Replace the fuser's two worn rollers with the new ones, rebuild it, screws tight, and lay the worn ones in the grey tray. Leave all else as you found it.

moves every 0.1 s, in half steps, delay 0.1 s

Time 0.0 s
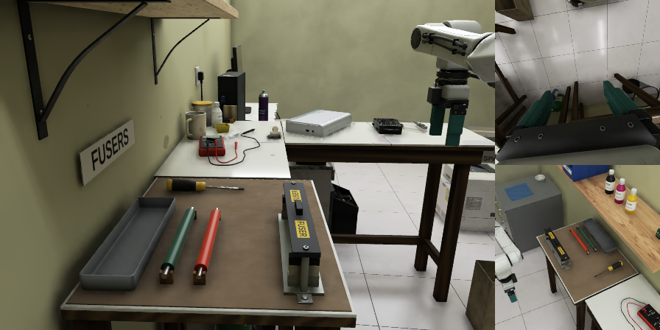C518 R622565490500600500493500400094e618508407

hold
B501499500
B505498500
B509495500
B514493500
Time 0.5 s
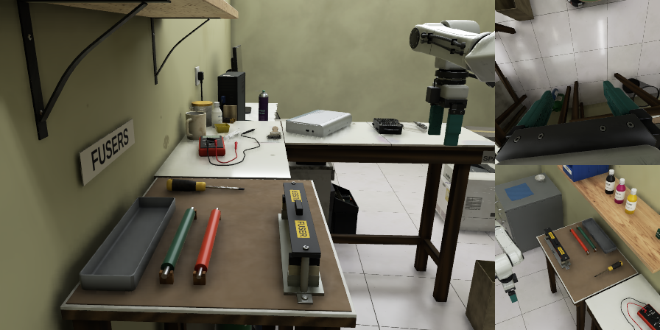C518 R620564491500600500493500400094e617508407

B518490500
B522488500
B526487500
B529485499
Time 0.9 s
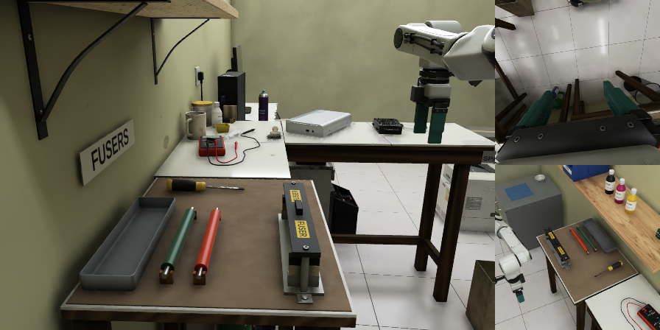C518 R612564496500600500493500400094e610508412

B532483499
B535481500
R500500500 B537480500
B538480500
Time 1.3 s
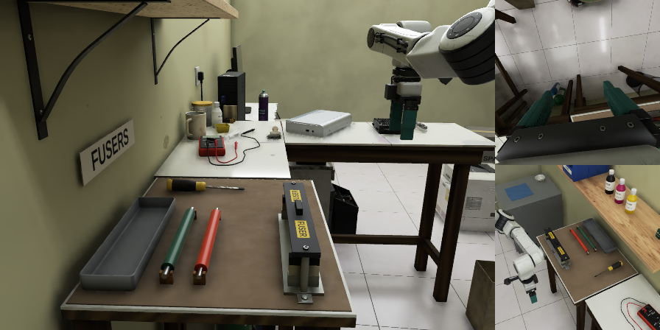C518 R598564505500600500493500400094e596508420

B539480500
B540479500
B540479499
B539479499
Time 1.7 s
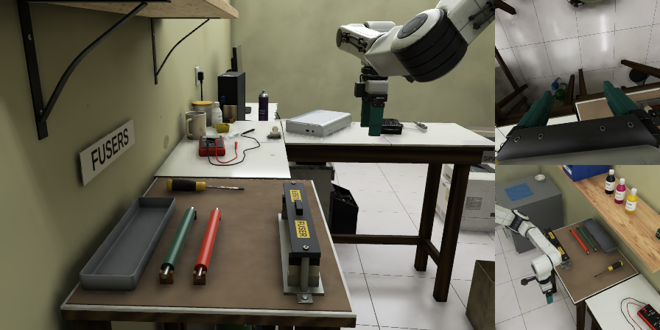C518 R582565515500600500493500400094e580508431

B538480500
B536481500
B534482500
B532483500
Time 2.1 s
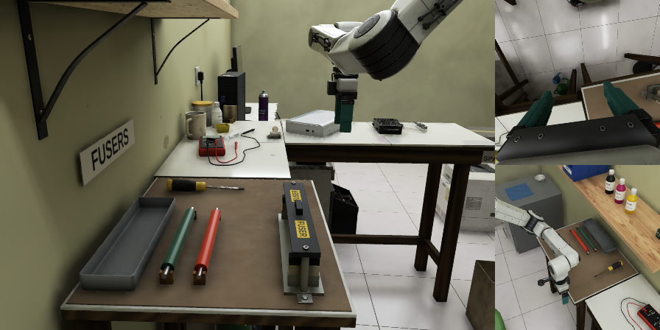C518 R566565525500600500493500400094e564508441

B529485499
B525487499
B521489500
B516491500
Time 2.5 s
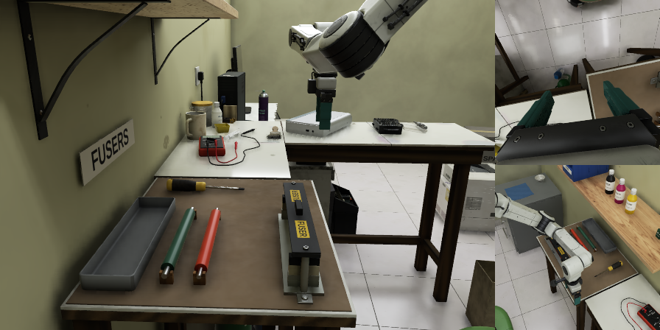C518 R555565532500600500493500400094e552508449

B512493500
B508496500
hold
hold
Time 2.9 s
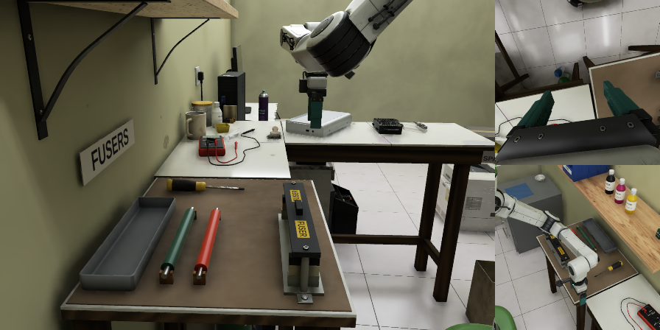C518 R550565535500600500493500400094e546508452

hold
hold
R488484484500494500500
R476466465500490500500
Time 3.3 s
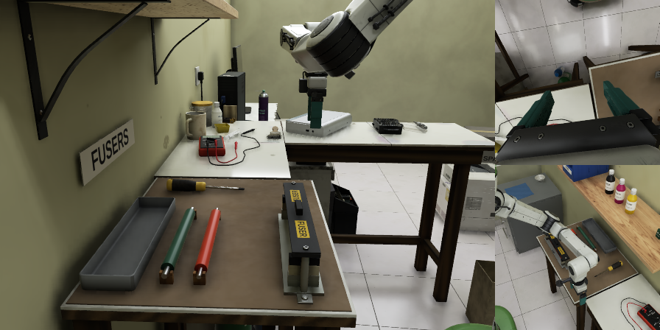C518 R550564535500600500493500400094e546508452

R461452449500484500500
R456446443500482500500
R454442439500482500500e488472443
R453440434500480500500e473450441
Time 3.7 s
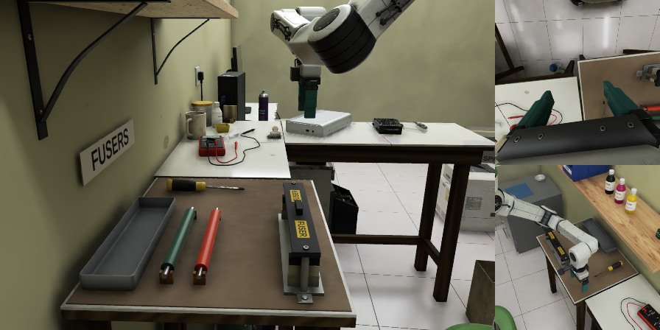C518 R542554524500600500504500400094e546506443

R452440436500480500500e464432438
R453440437499480499500e470432441
R457444442499482499500e479440445
R462450448500484500500e482440451
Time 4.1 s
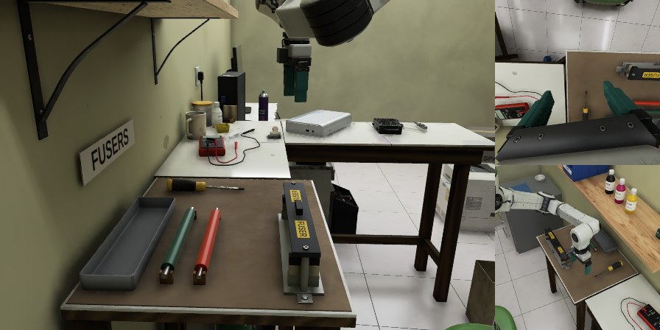C518 R532542511500600500519500402094e540494430

R469462458500488500500e487452460
R477472469500490500500
R487484482
hold
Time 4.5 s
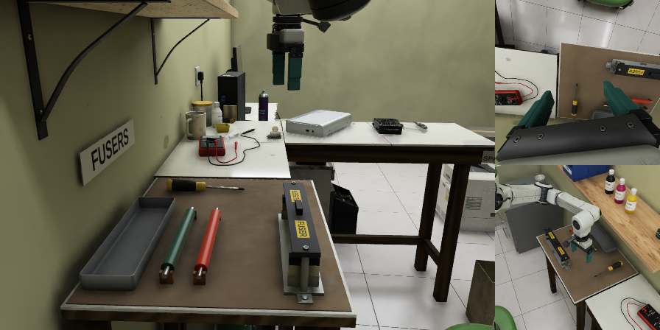C518 R526534503500600501527500404094e537485421

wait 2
R501502501
R500512500e499512501
R500524500e499526501
R500538500e499540501
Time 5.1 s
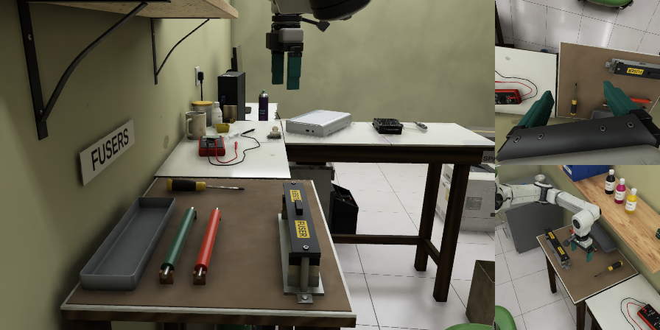C518 R526535502500600500527500404094e538485421

R501546501e500546503
R500558500e504552502
R500552500e503548500
R500548500e501546501
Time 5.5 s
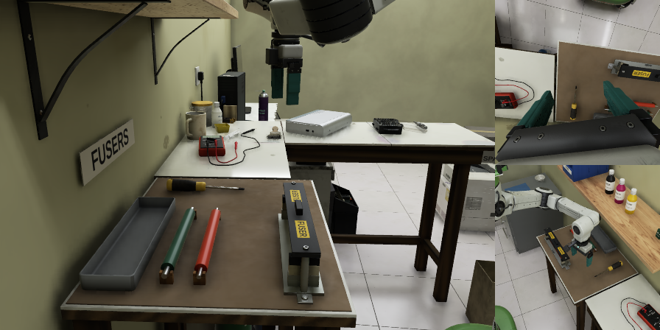C518 R526545503500600500527500404094e538495421

R500542500e499544501
R501542499e499544501
R501544499e500546500
R500546500e500546500
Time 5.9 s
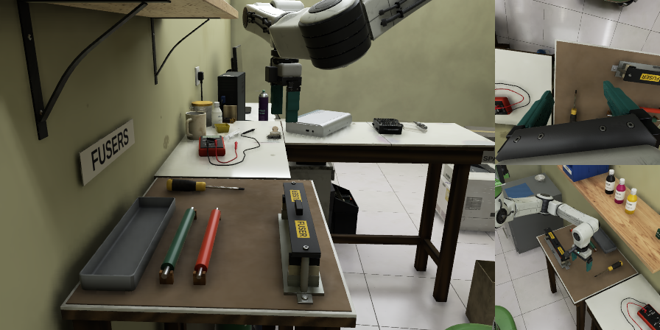C518 R526555503500600500527500404094e538504421

R500546500e500546503
R500544500e499544501
R500544500e499546501
R500542500e499544501
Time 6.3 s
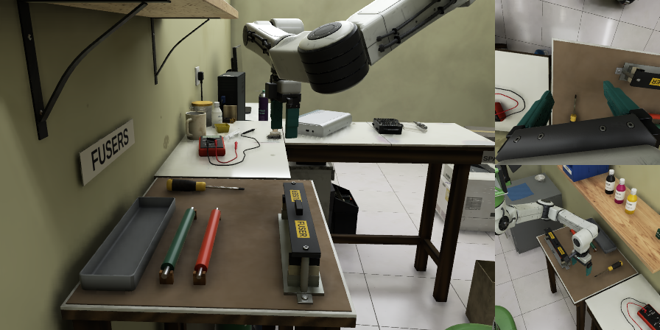C518 R526565502500600500527500404094e538514421

R500532500e496540501
R500520500e497526500
hold
hold
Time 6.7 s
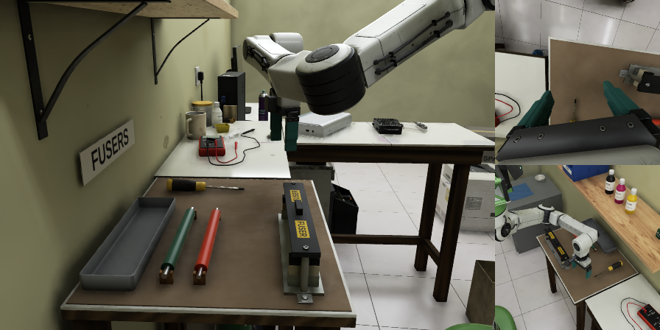C518 R526572502500600500527500404094e537522421

hold
hold
hold
R473504500500504500460
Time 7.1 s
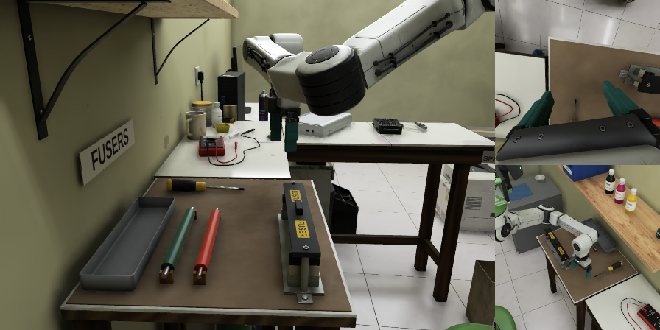C518 R526572502500600500527500404094e537522421

R445508499500508500460
R419512498500510500460
R407514499500512500500
R398516499499514501460e476476525
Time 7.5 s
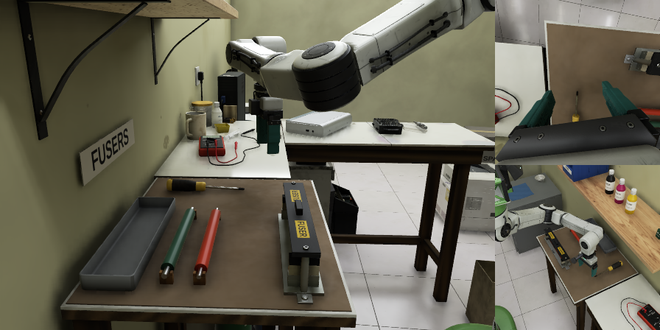C518 R514574502501600500521500402085e536520422

R395516499499514501467e473474530
R395516499500512500500e475478534
R394516500501512501500e476482539
R394514500501514501500e476482547
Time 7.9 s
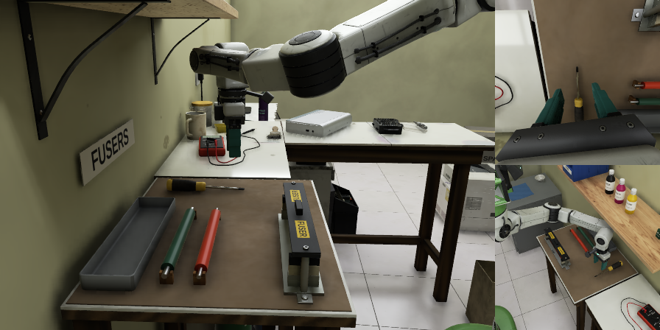C518 R492577502501600500512500401049e531516428

R395516499500514503500e475482556
R395514499500512503500e475482564
R398516499500510503500e476482571
R411520501501510501500e479482574
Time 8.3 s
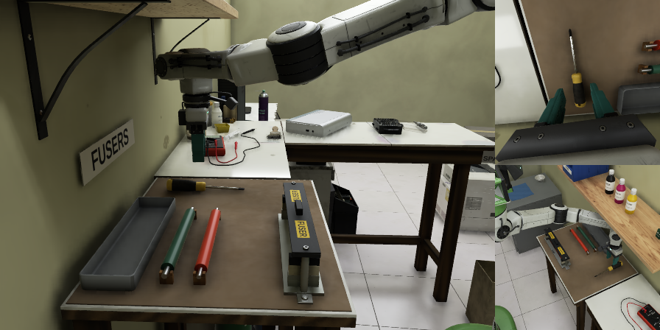C518 R470580502501600500503500400048e526512440

R429524500500508500500e486488573
R456528500
R479530501500502503500
R493520501
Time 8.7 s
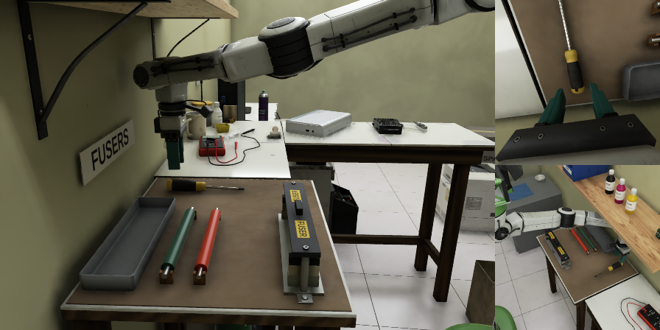C518 R457586502501600500498500400048e523509455

hold
hold
hold
R500512500500500500497
R501528501
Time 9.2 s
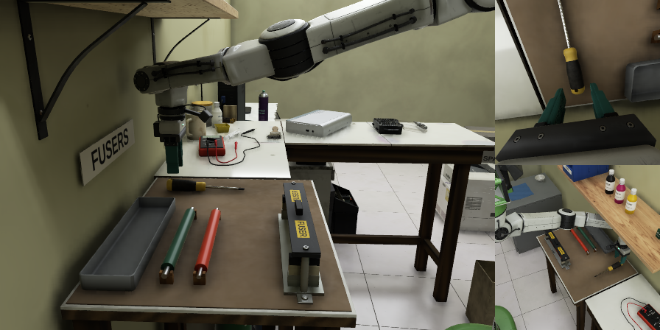C518 R457588502500600500498500400048e523511456

R503542503
R503546503
R501544501
R500534500
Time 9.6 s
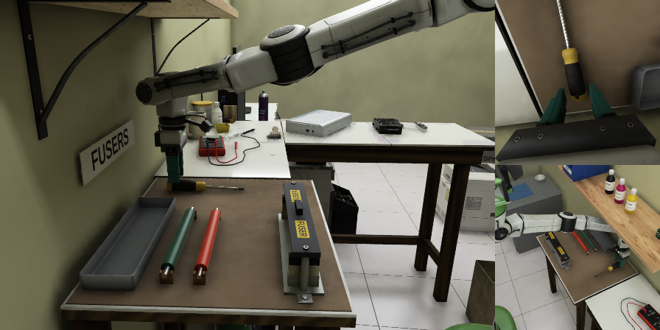C518 R457595503500600500498500400045e524514460

R500528500
R500522500499500501460
R500514500499500501460
R501504501500500500464
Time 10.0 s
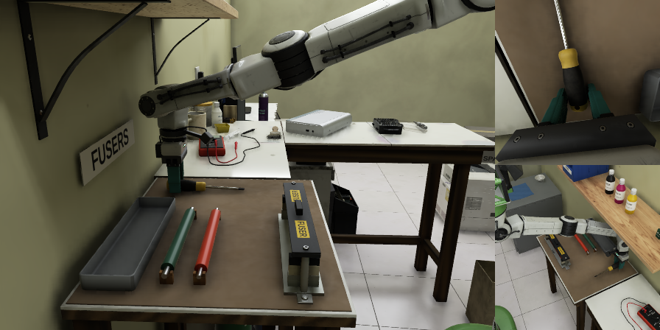C518 R457602502500600500498500400036e525516464

hold
R501498499
R503486500501502504500
R506470497501506510500
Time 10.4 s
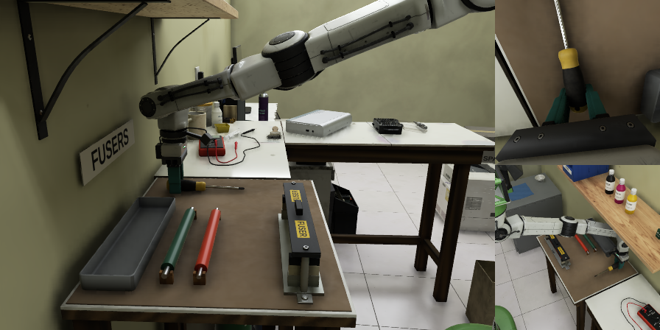C518 R457602503500600500498500400033e525516464

R517458495504516516500
R527456494505524520500e511498394
R536456491508530523500e518498390
R544452492507540526500e527498388
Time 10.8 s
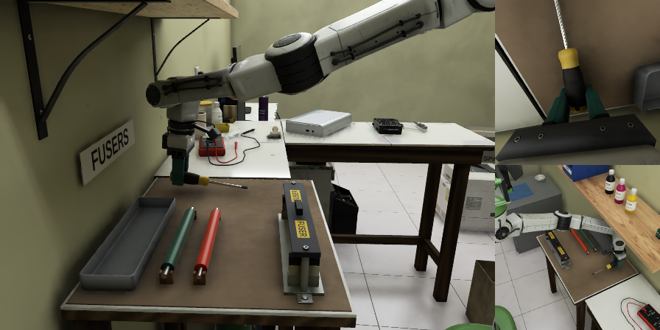C518 R460595502489599502488501401033e526517447

R553450489510546529500e537502387
R558444490512550530500e547500386
R563444491516552532500e557502390
R564446493520554531500
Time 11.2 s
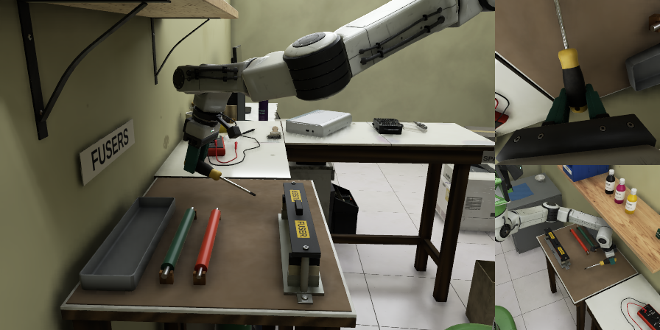C518 R470585499471594515458501409033e534516423

R563448491524554526500
R563452491526554525500
R563452491527554524500
R565456491530554521500
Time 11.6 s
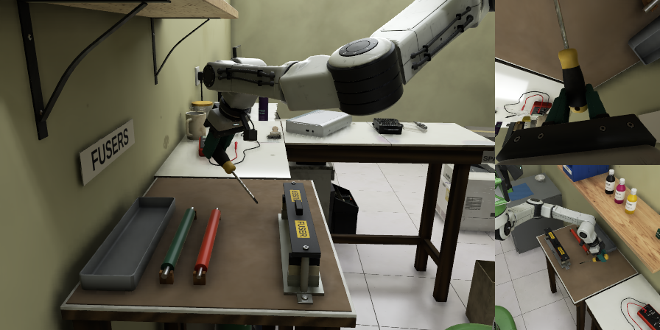C518 R483574497463583543426502433033e549519402

R565458491532552517500
R563462491533552513500
R563466491535552511500
R564470490537552507500
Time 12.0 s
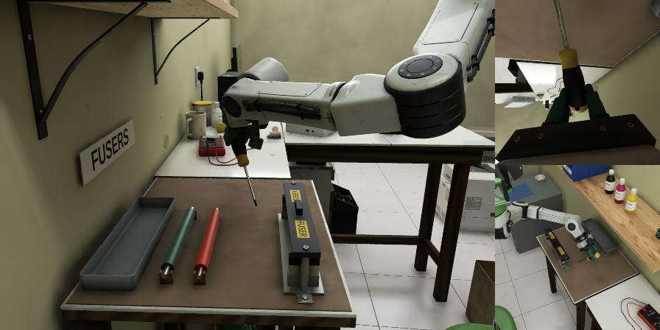C518 R497565495475566571406502465033e567525392

R567470490538552506500
R568474489538554503500
R570480487538554497500
R568486486537554493500e495526527
